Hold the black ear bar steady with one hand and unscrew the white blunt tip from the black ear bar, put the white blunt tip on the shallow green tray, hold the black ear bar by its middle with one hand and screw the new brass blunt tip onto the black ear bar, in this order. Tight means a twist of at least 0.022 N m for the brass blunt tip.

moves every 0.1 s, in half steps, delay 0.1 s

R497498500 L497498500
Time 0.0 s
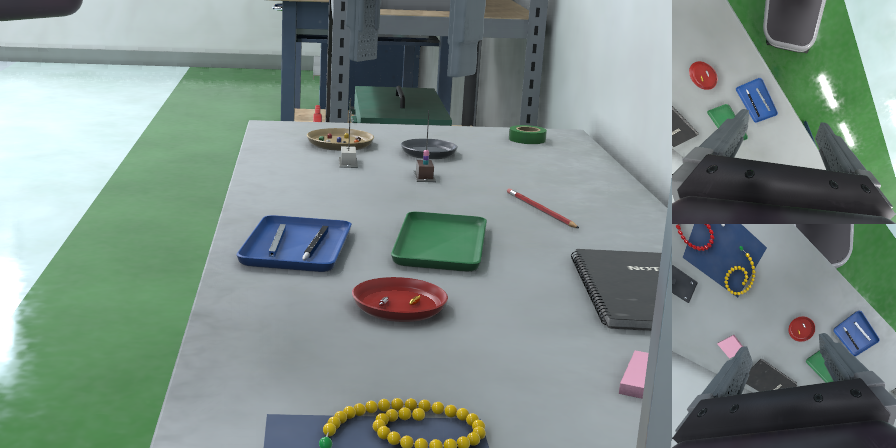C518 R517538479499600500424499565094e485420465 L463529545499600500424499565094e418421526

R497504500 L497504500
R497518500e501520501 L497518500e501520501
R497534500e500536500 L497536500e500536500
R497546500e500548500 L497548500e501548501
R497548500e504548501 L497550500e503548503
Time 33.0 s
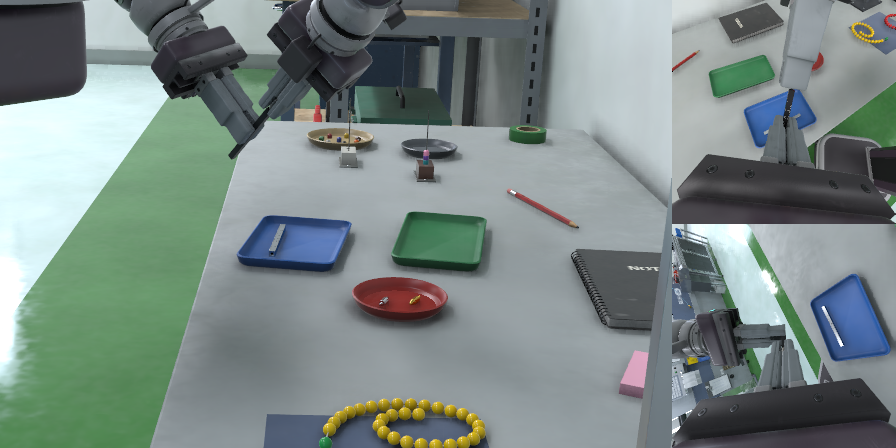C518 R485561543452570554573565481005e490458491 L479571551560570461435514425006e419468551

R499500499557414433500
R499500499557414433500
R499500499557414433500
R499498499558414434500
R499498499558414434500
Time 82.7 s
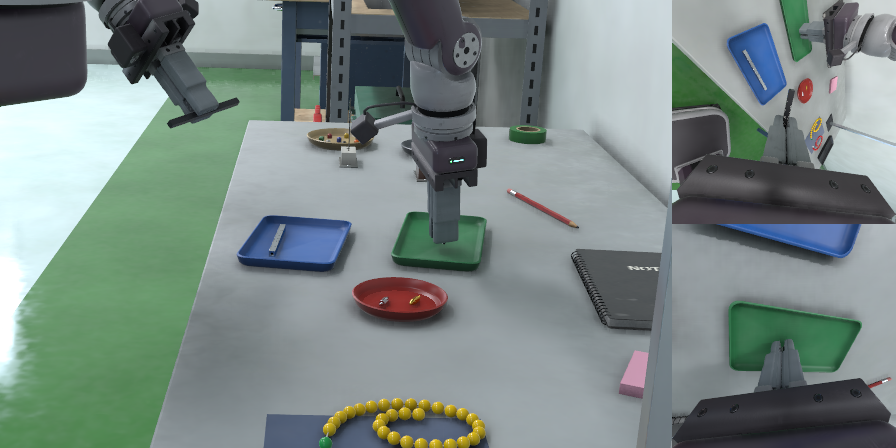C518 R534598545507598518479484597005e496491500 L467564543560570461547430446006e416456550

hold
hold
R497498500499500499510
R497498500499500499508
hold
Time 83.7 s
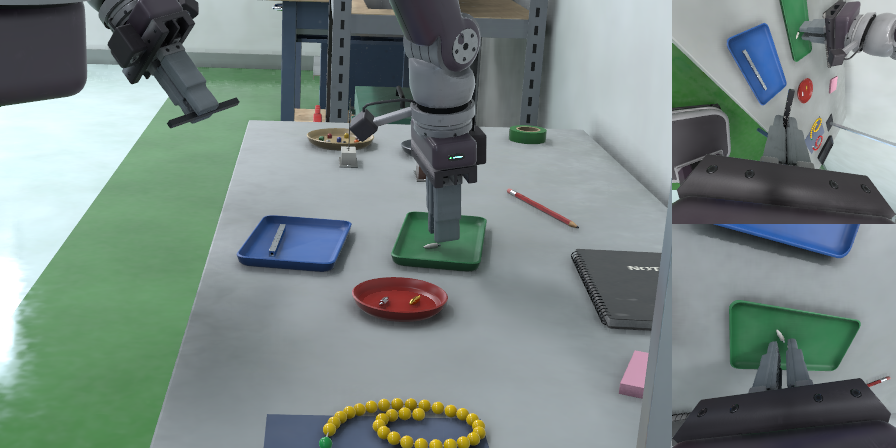C518 R534597545508598517479485597013e496491501 L467564543560570461547430446006e416456550

R493456486502516504500
R490464472499534507500
R486476458498552511500
R481488446498570514500
R479494436500580516500
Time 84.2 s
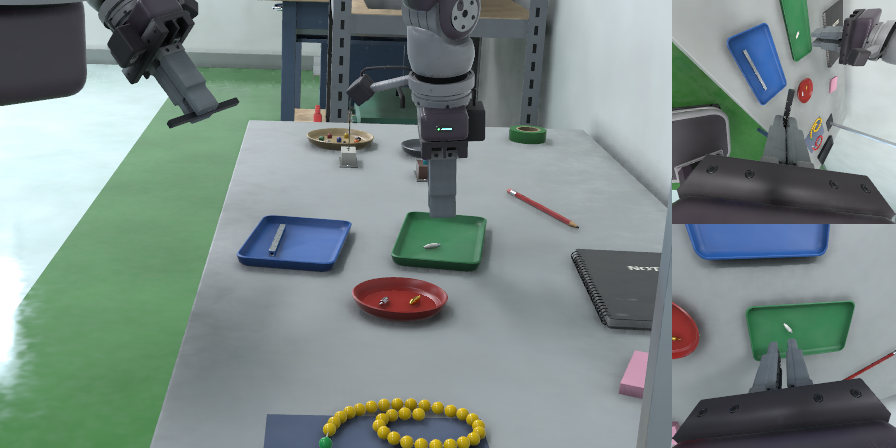C518 R532588539507599515508485598013e495480498 L467564543560570461547430446006e416456550

R479496433500584516500
R477496432498586514500
R476498433497586513500
R478498435498586511500
R479498433496586510500 L497498500
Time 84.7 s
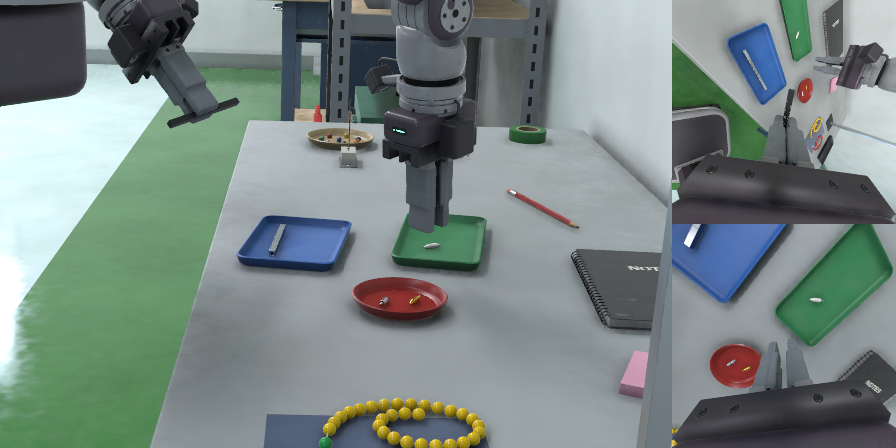C518 R527588522504599509576491565013e496472493 L467564542560570461547430446006e416456550

R480496435495584509500
R478498435495584509500
R478498435496584507500
R479498436495584506500
R479502442495576506500
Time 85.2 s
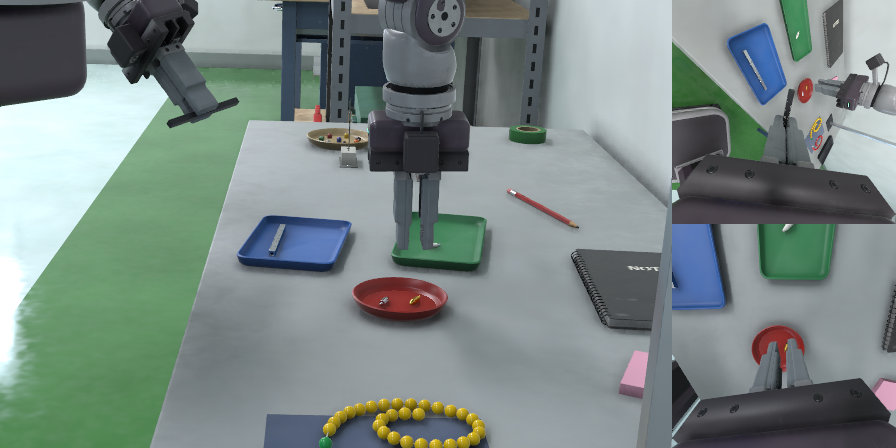C518 R522588505502600504600499494013e497467487 L466563543560570461547430446006e416456551

R484508451495562503500
R488514465496542502500
R492516482497524500500
R495510493499510501500
R499504499
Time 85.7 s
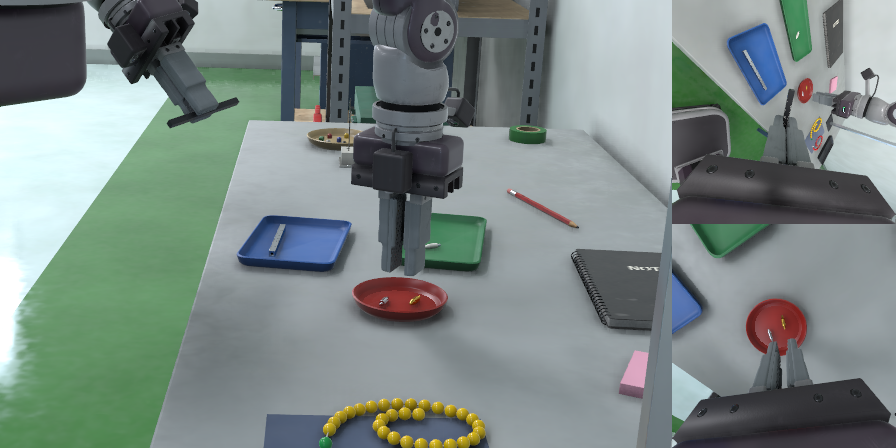C518 R519591496500600500588500453013e499467483 L467563543560570461547430446006e416456551

hold
hold
hold
R502506504
R505516510
R510526516
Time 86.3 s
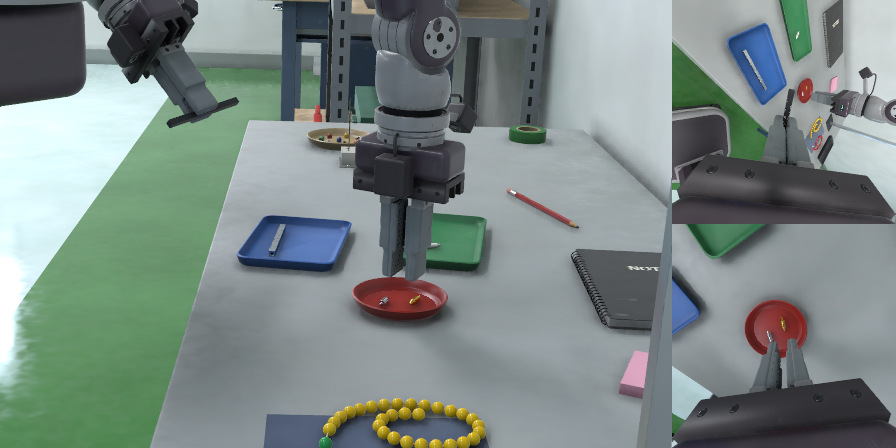C518 R520592497499600500588500453013e500468483 L466563543560570461547430446006e416456550

R511532518
R508530512
R503524505
R500516500
R499510499
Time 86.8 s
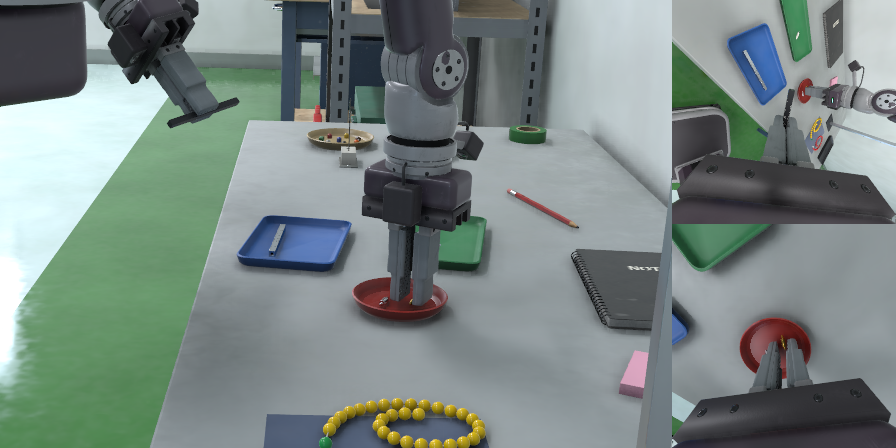C518 R522600500499600500588500453013e501476486 L467563543560570461547430446006e416456550

hold
hold
hold
hold
R499498499501500499487
hold
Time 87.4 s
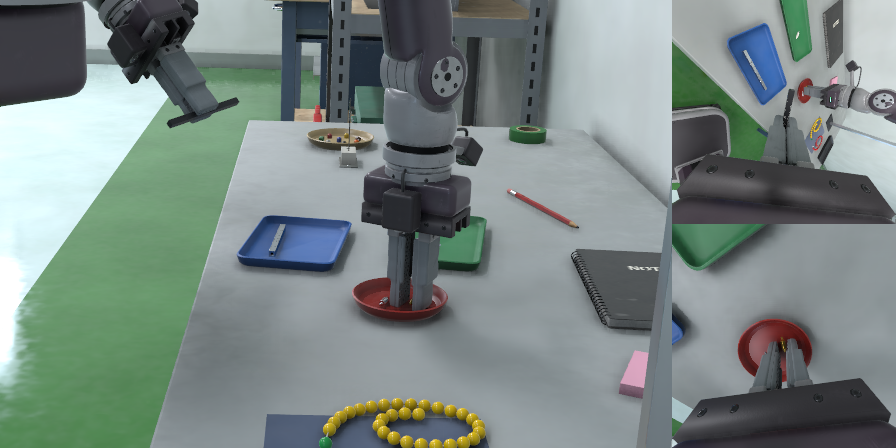C518 R522601500499600500588500453013e502478486 L466563543560570461547430446006e416456551

hold
hold
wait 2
R497488500
R497476500
R495460503501492501500
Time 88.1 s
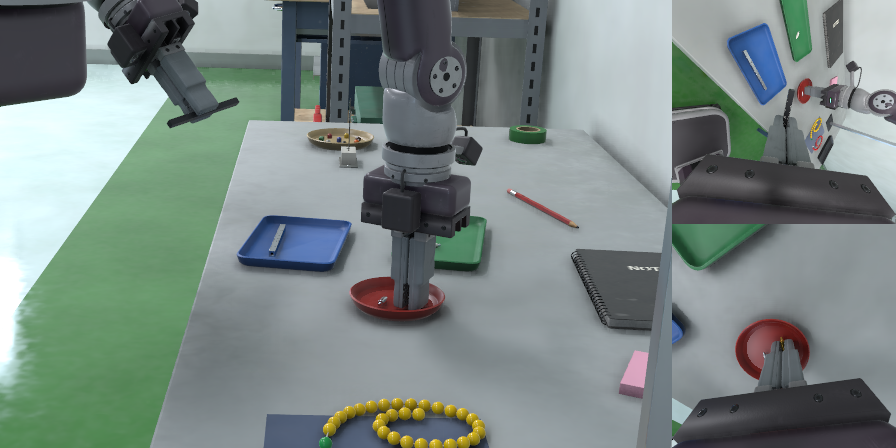C518 R522601500500600500588500453005e502477486 L466563543560570461547430446006e416456551

R491450510503480503500
R484450524507460507500
R477456535513440509500
R472460544520424510500
R468462549525416508500
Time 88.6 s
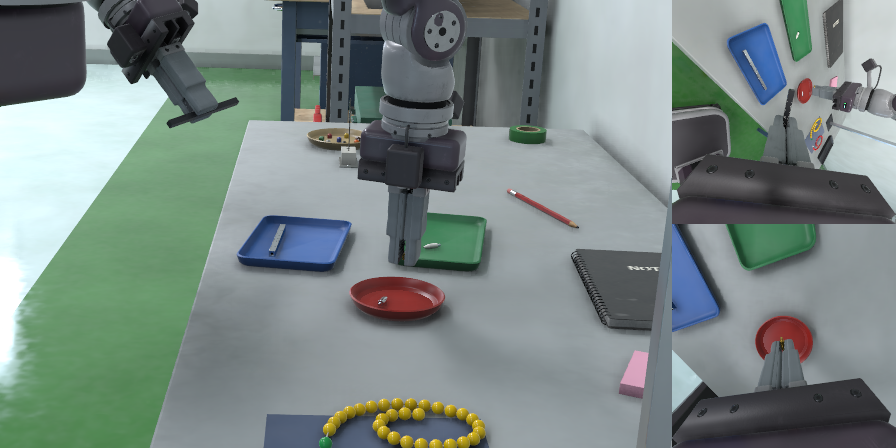C518 R519589504496600505598505479005e498468485 L466563543560570461547430446006e416456551

R468462552527414505500
R468464552530414502500
R466464550533414502500
R466462550535414499500
R469462550538416496500
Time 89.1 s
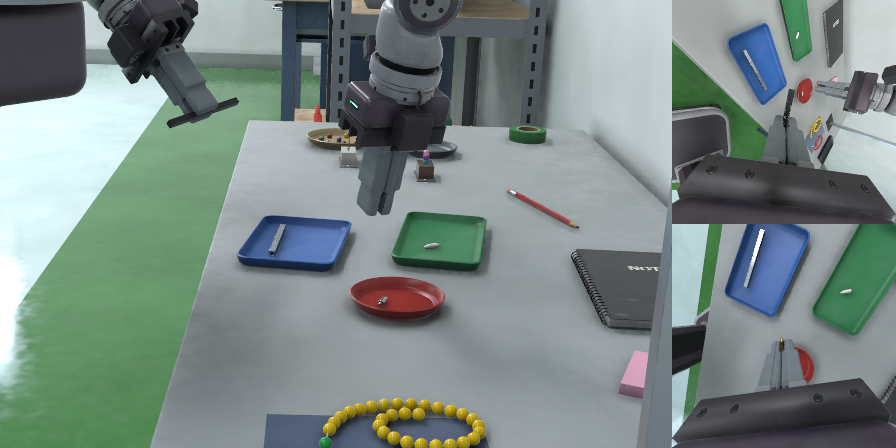C518 R511580517482596521585504553005e494464484 L466563543560570461547430446006e416456551

R469462550539418492500
R466462550542420489500
R466462550546420487500
R466460550549422484500 L499498499
R468460549548426481500 L501498496
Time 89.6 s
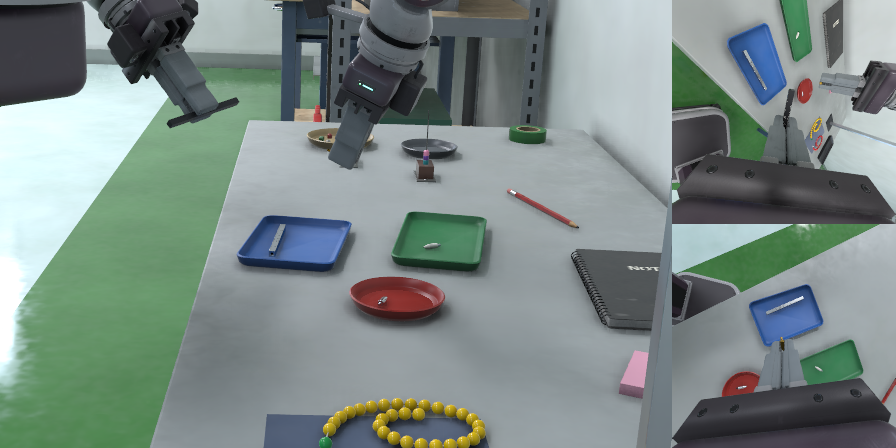C518 R503570530468588536527472592005e490463484 L466563543560570461547430446006e416456551

R469460550551428478500 L511498488
R468462549552428477500 L520498480
R469464547552432477500 L531498468
R469468544551440476500 L536498465
R468480536541454480500 L531498468
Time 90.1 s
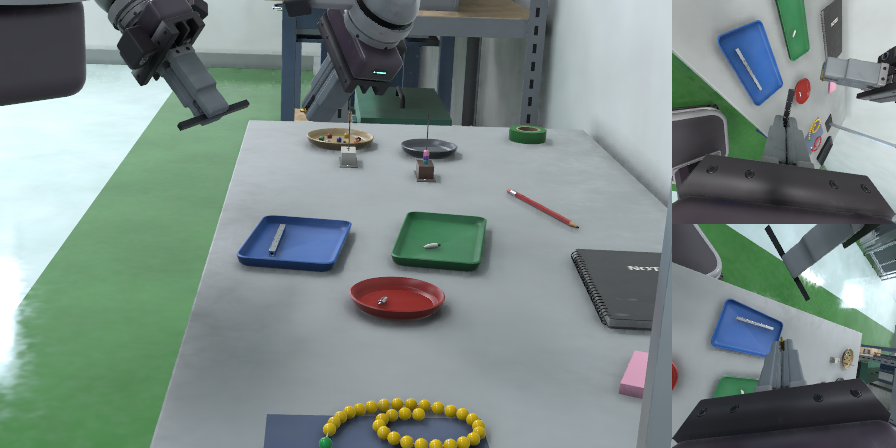C518 R495561543457576549463436567005e486465484 L471563539560570461547430446006e419456547

R466494526530470487500 L521498479
R471506515517484493500 L509498490
R481510507
R487506502
hold
